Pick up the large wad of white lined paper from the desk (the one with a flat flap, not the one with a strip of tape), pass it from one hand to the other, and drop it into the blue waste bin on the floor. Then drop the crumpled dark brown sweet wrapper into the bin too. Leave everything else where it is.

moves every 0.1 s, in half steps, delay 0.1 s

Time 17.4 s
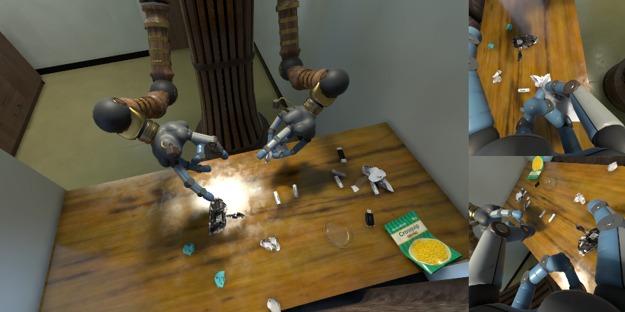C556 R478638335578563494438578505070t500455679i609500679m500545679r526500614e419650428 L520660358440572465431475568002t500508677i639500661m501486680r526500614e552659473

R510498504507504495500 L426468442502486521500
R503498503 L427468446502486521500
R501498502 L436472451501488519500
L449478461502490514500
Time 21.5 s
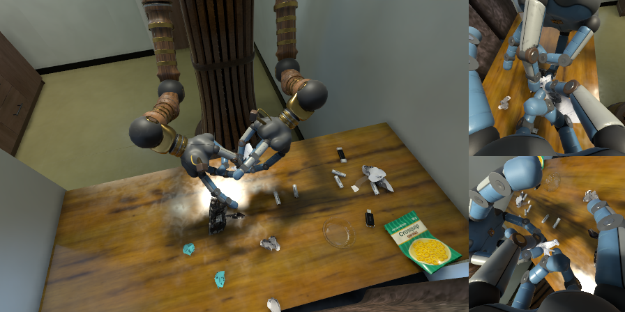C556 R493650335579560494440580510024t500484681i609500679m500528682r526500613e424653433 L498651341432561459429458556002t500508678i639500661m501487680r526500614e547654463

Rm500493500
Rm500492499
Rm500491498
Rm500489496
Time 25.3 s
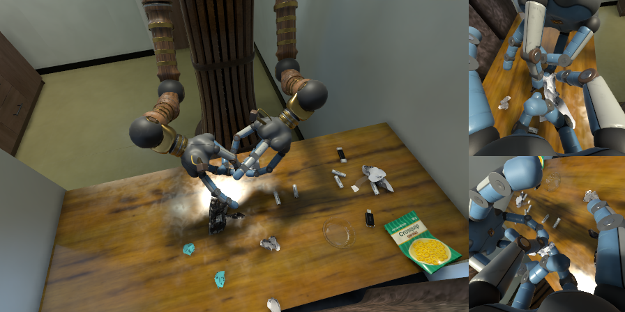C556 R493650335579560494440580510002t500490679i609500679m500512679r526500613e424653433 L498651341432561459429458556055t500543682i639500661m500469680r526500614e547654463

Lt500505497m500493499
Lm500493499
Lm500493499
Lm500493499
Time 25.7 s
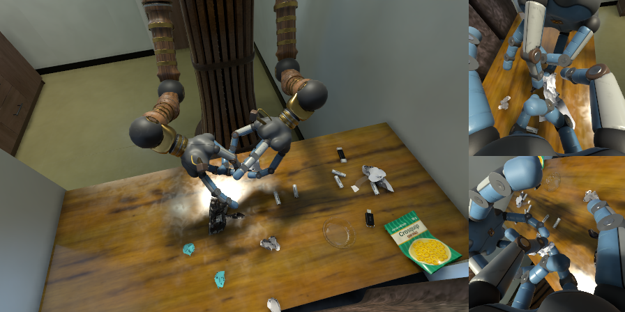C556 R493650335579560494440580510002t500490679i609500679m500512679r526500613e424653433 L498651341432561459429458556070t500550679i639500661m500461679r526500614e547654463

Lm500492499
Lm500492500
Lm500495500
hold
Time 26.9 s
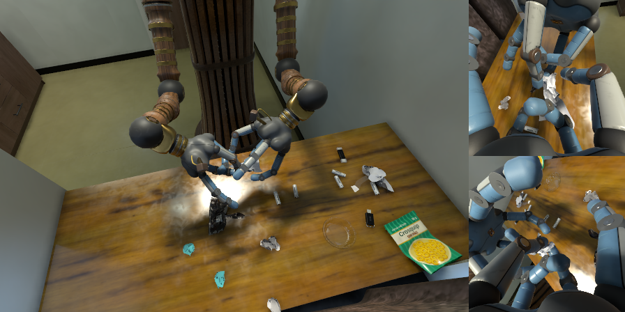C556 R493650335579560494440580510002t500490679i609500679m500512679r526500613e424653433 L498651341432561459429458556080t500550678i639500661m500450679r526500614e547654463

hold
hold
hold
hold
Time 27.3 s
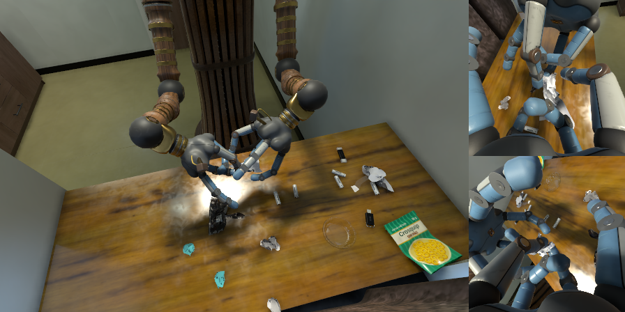C556 R493650335579560494440580510002t500490679i609500679m500512679r526500613e424653433 L498651341432561459429458556080t500550678i639500661m500450679r526500614e547654463

hold
hold
hold
hold
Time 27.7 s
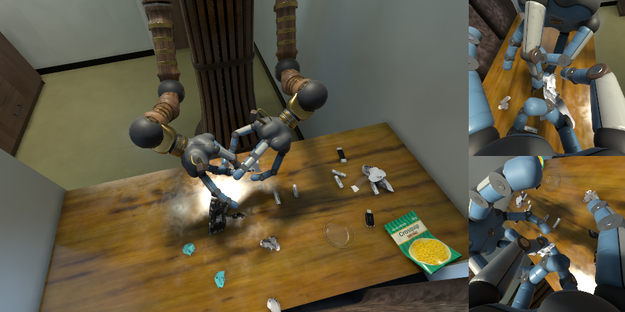C556 R493650335579560494440580510002t500490679i609500679m500512679r526500613e424653433 L498651341432561459429458556080t500550678i639500661m500450679r526500614e547654463

hold
hold
hold
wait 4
R482494499492504508500 L513488510498498496500
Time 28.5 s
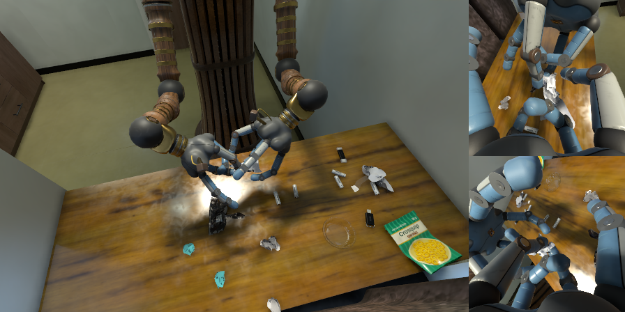C556 R493650335579560494440580510002t500490679i609500679m500512679r526500613e424653433 L498651341432561459429458556080t500550678i639500661m500450679r526500614e547654463

R463492500486510513500 L525476518497496493500
R458496529481514517500 L534468525496494491500
R463508561479516522500 L539468527497492488500
R474518587479514522500 L547470528496492486500
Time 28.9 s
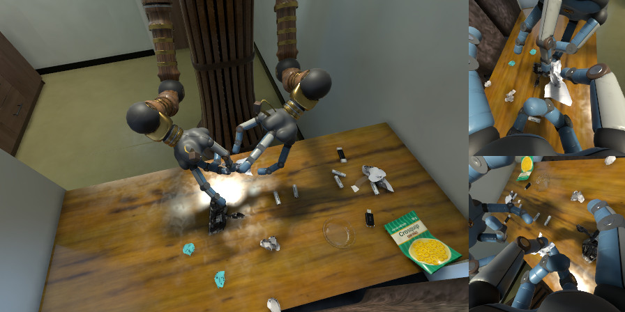C556 R484651340570568478431572506002t500490679i609500679m500512679r526500613e422659443 L505645345438564454423465554080t500550678i639500661m500450679r526500614e548655465

R484524602480512519500 L553472528496492486500
R491528608485510515500 L558474525496494486500
R496532610487510514500 L558478525496494486500e521500504
R501534610487510514500 L560482525496492486500
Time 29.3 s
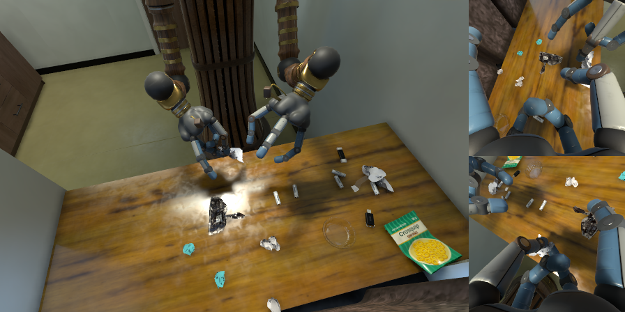C556 R481657362558572462423564503002t500490679i609500679m500512679r526500613e423669470 L518640350448569449417475550080t500550678i639500661m500450679r526500614e551656468

R502536608487510514500 L559484523497492488500
R498540598485510515500 L555486522497494488500
R494542589484510518500 L553490519498496490500
R490548580484512518500 L551492518498496490500
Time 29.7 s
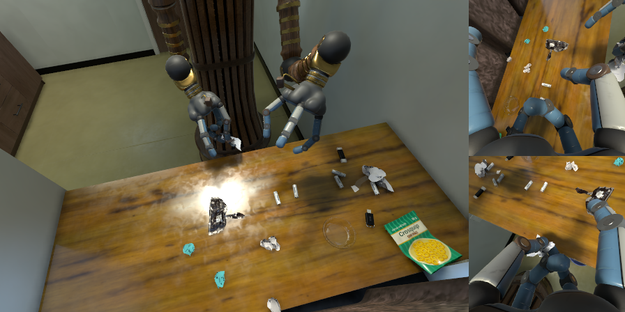C556 R480666383546573449416555503002t500490679i609500679m500512679r526500613e423672502 L531637355457571445413483547080t500550678i639500661m500450679r526500614e554657470

R485556572483514516500 L553494517498494490500
R477562568484512518500 L553494519499494492500
R470574563488504518500 L556494520498494490500
R463584550492500516500 L558496519497494488500
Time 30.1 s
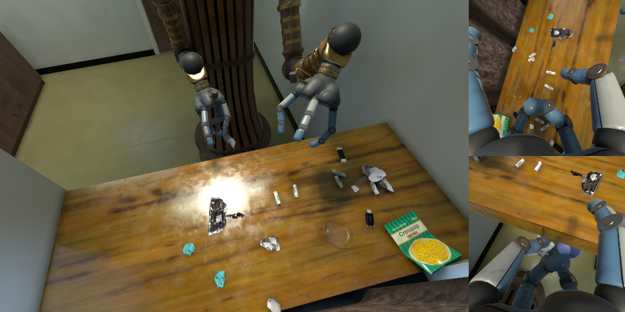C556 R474680398533572438410544503002t500490679i609500679m500512679r526500613e419666533 L544636358464573442410491543080t500550678i639500661m500450679r526500614e557658472

R457592538495498515500e474468576 L555498518497494488500
R453596526497498514500e475474554 L552496515496494491500
R448596515497498512500 L545498514497496493500
R448594507497498512500 L535498511499496492500
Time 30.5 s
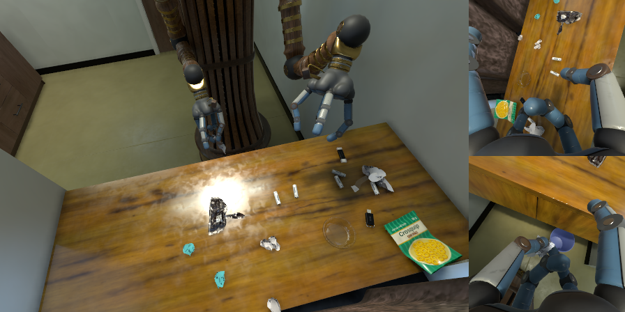C556 R464701403526573436406534500002t500490679i609500679m500511679r526500613e414660547 L556636362472574439408498540080t500550678i639500661m500450679r526500614e559659475

R448594500498498512500 L518496507
R446594495498498512500 L503498503
R446594490498498512500e485504491
R445592488498498512500e485508485
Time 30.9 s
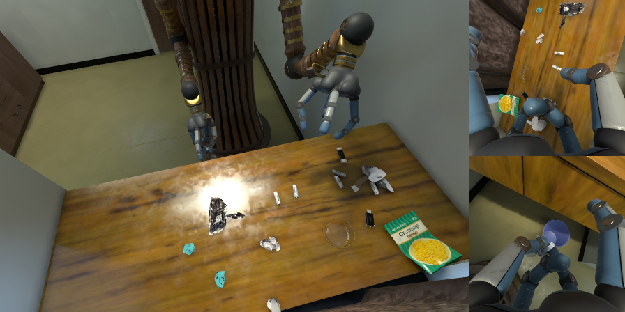C556 R452722402521574436403526498002t500490679i609500679m500511679r526500613e411659548 L558636362474574438408500539080t500550678i639500661m500450679r526500614e559659475

R446592490498498512500e490510481
R448592489497498512500e493510479
R449592487497498512500e495512472
R449592482498498512500e495516463
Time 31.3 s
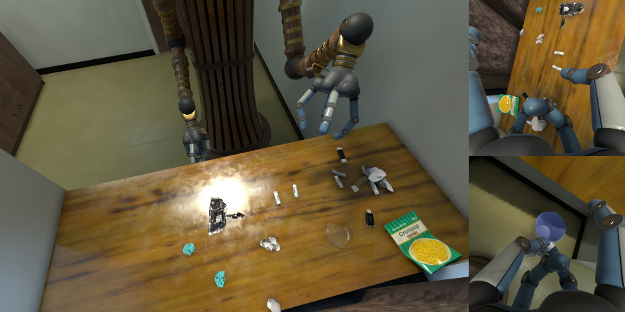C556 R440743399516574435402517495002t500490679i609500679m500511679r526500613e409662543 L558636362474574438408500539080t500550678i639500661m500450679r526500614e559659475

R451592475499498513500e500520454
R456592468497498514500
R460590461497498514500
R465586452497496514500
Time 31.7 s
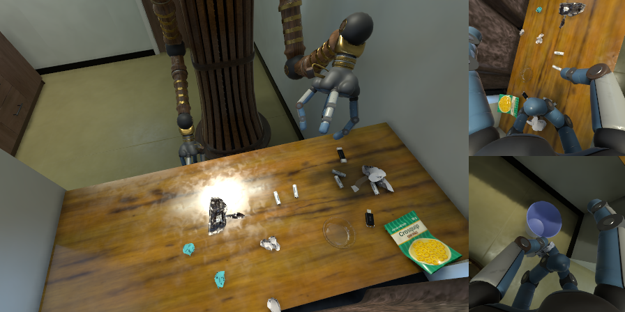C556 R430764391510574433400507493002t500490679i609500679m500511679r526500613e409666531 L558636362474574438408500539080t500550678i639500661m500450679r526500614e559659475

R473582440498496512500
R481576430499498509500
R489566418500500506500
R497556410
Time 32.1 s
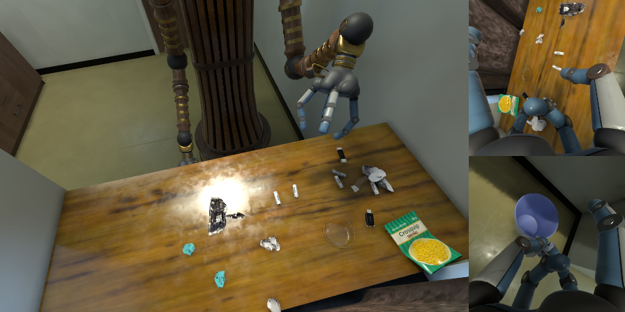C556 R425781376506574433400500491002t500490679i609500679m500511679r526500613e414672510 L558636362474574438408500539080t500550678i639500661m500450679r526500614e559659475

R505544404503502501500
R513534403504502500500
R518524403
R520520409
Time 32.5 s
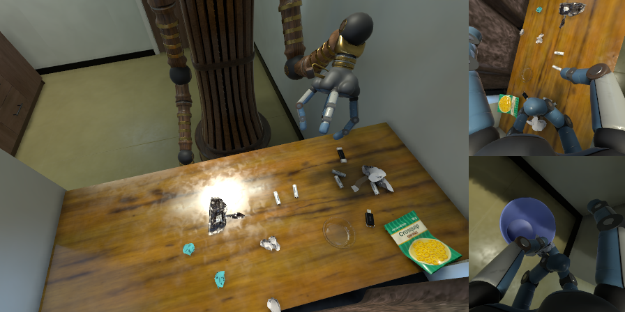C556 R428790354506575434400500492002t500490679i609500679m500511679r526500613e422672482 L558636362474574438408500539080t500550678i639500661m500450679r526500614e559659475

R520516418
R516512430503500501500
R509506459
hold
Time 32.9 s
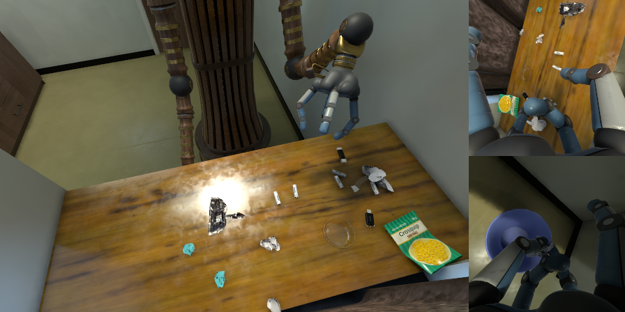C556 R432794339505575434400500492002t500490679i609500679m500511679r526500613e426666459 L558636362474574438408500539080t500550678i639500661m500450679r526500614e559659475

hold
R499496503
hold
hold
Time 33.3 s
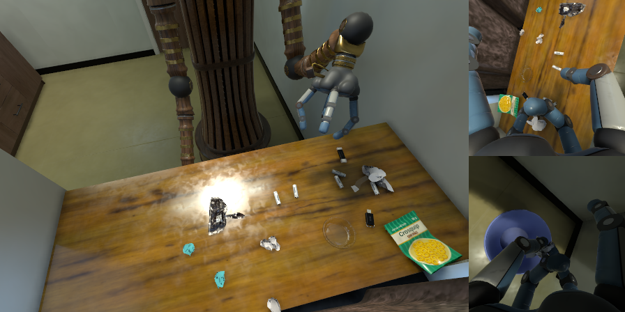C556 R432794339505575435400500492002t500490679i609500679m500511679r526500613e426666459 L558636362474574438408500539080t500550678i639500661m500450679r526500614e559659475

hold
hold
hold
hold
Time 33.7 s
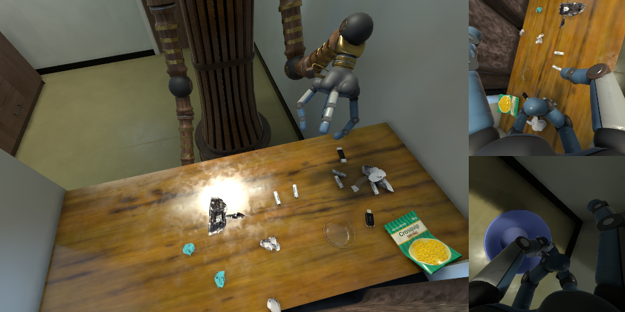C556 R432794339505575435400500492002t500490679i609500679m500511679r526500613e426666459 L558636362474574438408500539080t500550678i639500661m500450679r526500614e559659475

hold
Rt500491500m500507501
hold
Rt500491500m500507501
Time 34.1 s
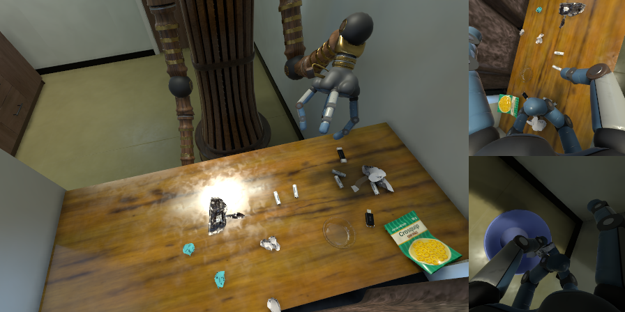C556 R432794339505575435400500492012t500484679i609500679m500516680r526500613e426666459 L558636362474574438408500539080t500550678i639500661m500450679r526500614e559659475

Rt500491499m500507500
Rt500491499m500507500
Rt500491498m500507500
Rt500490499m500507500
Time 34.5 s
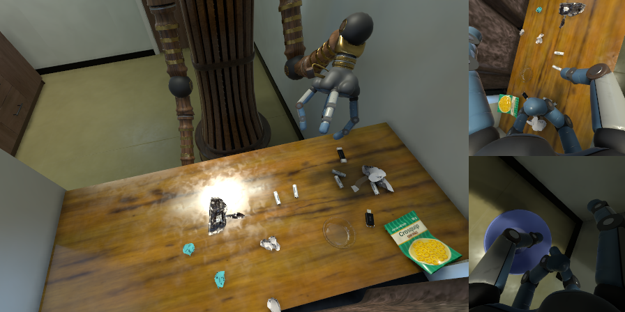C556 R432794339505575435400500492031t500473678i609500679m500523680r526500613e426666459 L558636362474574438408500539080t500550678i639500661m500450679r526500614e559659475

Rt500488500m500507500
Rt500485502m500507500
Rt500484502m500507500
Rt500489501m500507499
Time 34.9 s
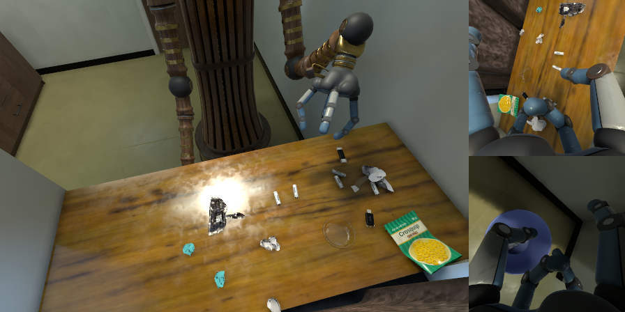C556 R432794339505575435400500492056t500456679i609500679m500531679r526500613e426666459 L558636362474574438408500539080t500550678i639500661m500450679r526500614e559659475

Rm500507499
Rm500507499
Rm500508500
R501496502m500509500
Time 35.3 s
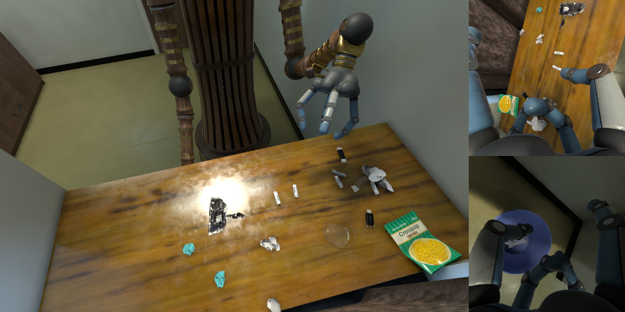C556 R432794339505575435400500492070t500450679i609500679m500540678r526500613e426666459 L558636362474574438408500539080t500550678i639500661m500450679r526500614e559659475

Rm500510501
hold
hold
hold
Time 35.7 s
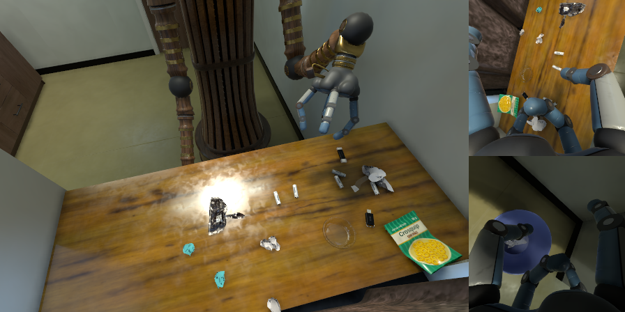C556 R432793339505575435400500492079t500450679i609500679m500549679r526500613e427666459 L558636362474574438408500539080t500550678i639500661m500450679r526500614e559659475

hold
R500496506
R496490532499504498500
R489486561499510498500
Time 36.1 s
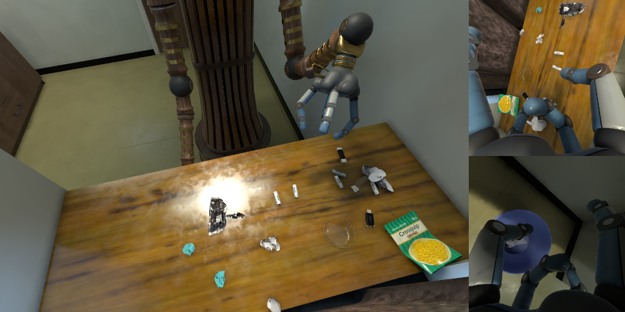C556 R431793342505576435400500493080t500450679i609500679m500549679r526500613e427668464 L558636362474574438408500539080t500550678i639500661m500450679r526500614e559659475

R484480574498514501500
R483476572498514501500
R483476572498516501500
R485470578496518502500e459506593
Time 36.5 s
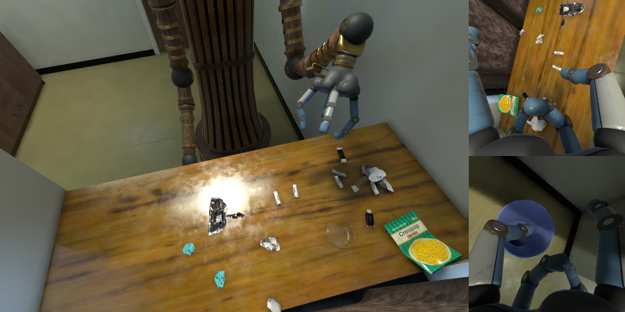C556 R428788358497575434400500504080t500450679i609500679m500549679r526500613e421672487 L558636362474574438408500539080t500550678i639500661m500450679r526500614e559659475

R487462583496518500500e463502598
R495450596497522499500
R499440596497522499500
R503430584497516499500
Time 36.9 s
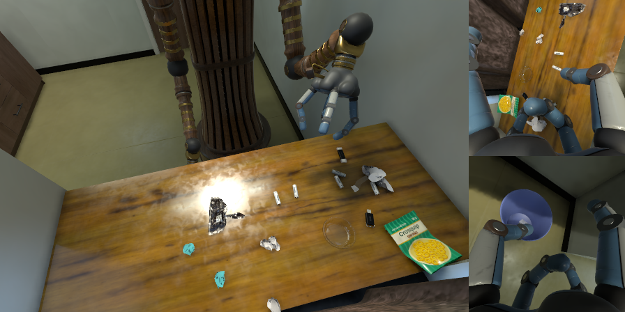C556 R425778377488574434402500519080t500450679i609500679m500549679r526500613e413671510 L558636362474574438408500539080t500550678i639500661m500450679r526500614e559659475

R507424579498508496500
R512416571498496494500 L498498501
R515412561499486492500e438470580 L498498501
R519406551498482490500e429466564
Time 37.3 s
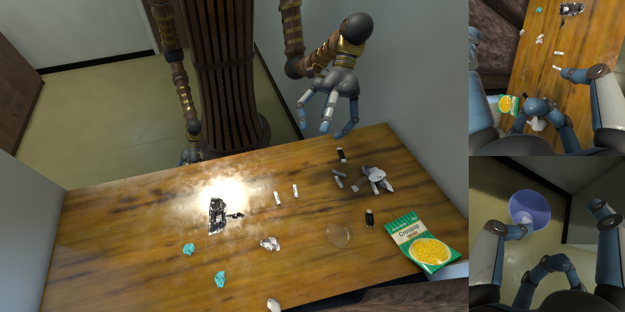C556 R427760393492574434402504518080t500450679i609500679m500549679r526500613e403666530 L558636362474574438408500539080t500550678i639500661m500450679r526500614e559659475

R524402542498480490500e433466552
R527400534498480490500e439468541
R533398527498482490500e443472529
R535396522501484491500e446476516
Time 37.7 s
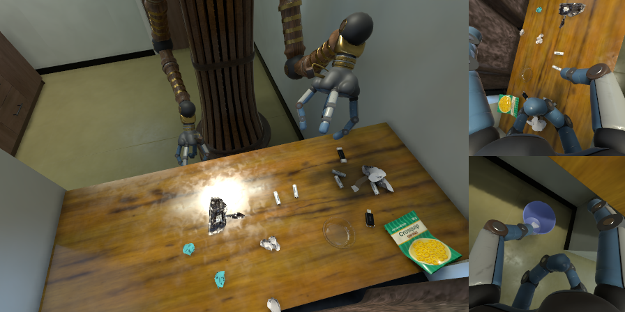C556 R434738400506574433401512503080t500450679i609500679m500549679r526500613e389659540 L558636362474574438408500539080t500550678i639500661m500450679r526500614e559659475

R536396518501482491500e451478508
R537396510499482492500e455482502
R538396508498482490500e458486492
R539396501500482489500e462492481
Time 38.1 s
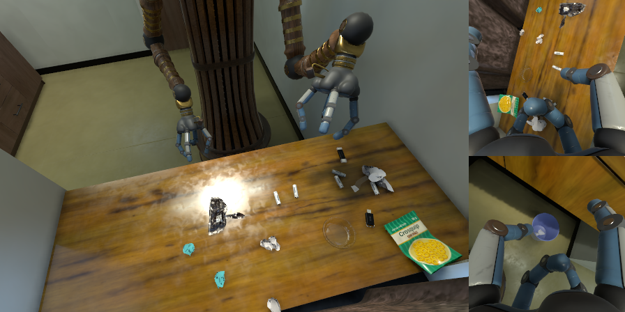C556 R442715403520573434402518491080t500450679i609500679m500549679r526500613e378654540 L558636362474574438408500539080t500550678i639500661m500450679r526500614e559659475

R540398492500480489500e469500468
R541400478498478490500e478510453
R542404465498480490500e491520438
R542412450500488496500e524538423
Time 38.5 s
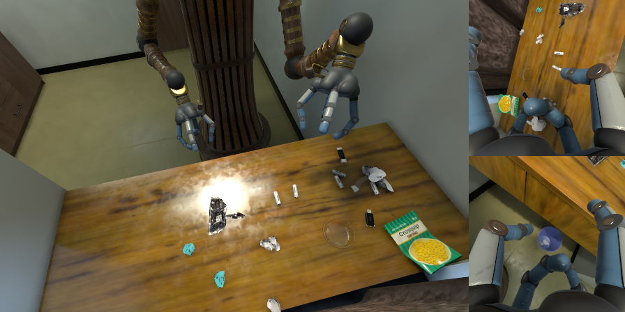C556 R451694398535570438406525476080t500450679i609500679m500549679r526500613e374656531 L558636362474574438408500539080t500550678i639500661m500450679r526500614e559659475

R542420439503496501500e563554408
R539434434503502507500e590558404
R534448431503508512500e603552405
R529458429503510512500e612542405
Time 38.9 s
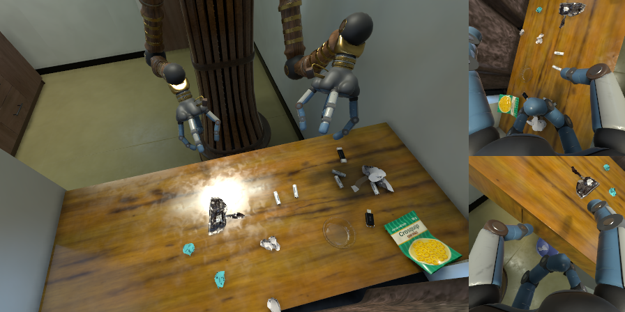C556 R460679384531573440405522477080t500450679i609500679m500549679r526500613e391667511 L558636362474574438408500539080t500550678i639500661m500450679r526500614e559659475

R526464424503510512500e617532407
R524470418503510512500
R524476414502510510500
R525480409502508510500
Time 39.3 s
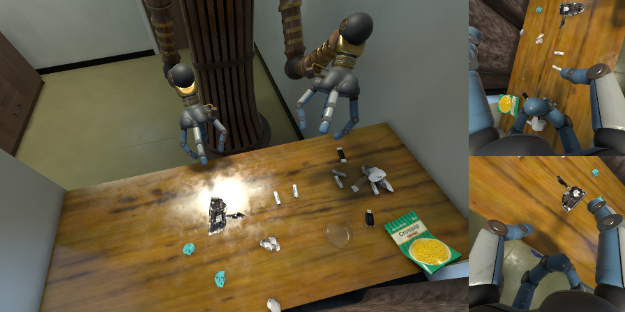C556 R465673366522577440402515484080t500450679i609500679m500549679r526500613e417672491 L558636362474574438408500539080t500550678i639500661m500450679r526500614e559659475

R522482404503508512500
R523482401501510513500
R523484399501510513500
R522484397501510513500
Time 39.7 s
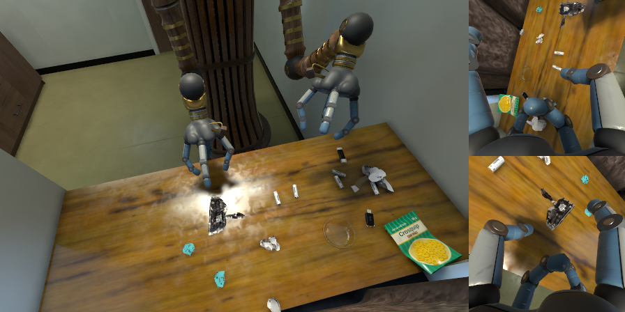C556 R470670344512580442401507490080t500450679i609500679m500549679r526500613e443668472 L558636362474574438408500539080t500550678i639500661m500450679r526500614e559659475

R521484405500508511500
R518486419499506509500
R510490446499506507500
R501494478
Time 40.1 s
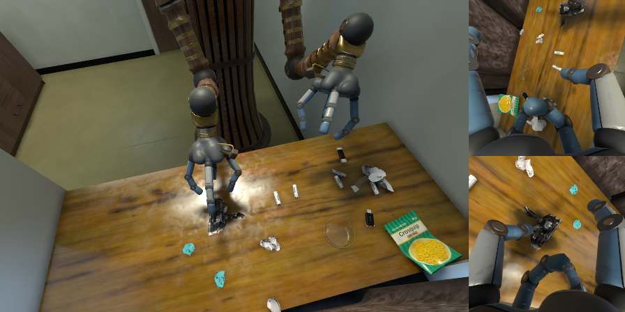C556 R474667326503582443400501495080t500450679i609500679m500549679r526500613e457659457 L558636362474574438408500539080t500550678i639500661m500450679r526500614e559659475

hold
hold
hold
hold
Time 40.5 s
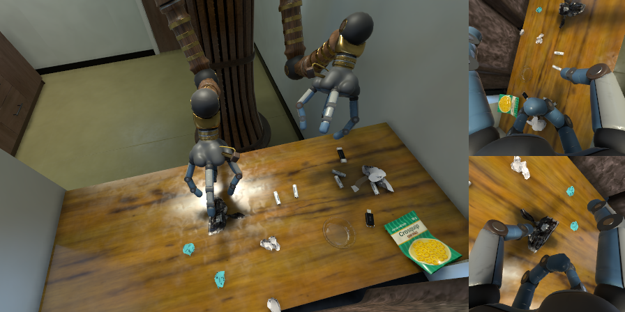C556 R474667326503581442400500496080t500450679i609500679m500549679r526500613e457659457 L558636362474574438408500539080t500550678i639500661m500450679r526500614e559659475

hold
R498502501
R496502502
hold
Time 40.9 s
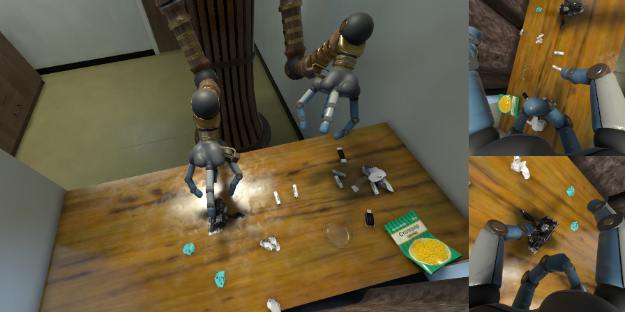C556 R474667325502581442400500496080t500450679i609500679m500549679r526500613e457659457 L558636362474574438408500539080t500550678i639500661m500450679r526500614e559659475

hold
R499502498
R500522485
R502544469
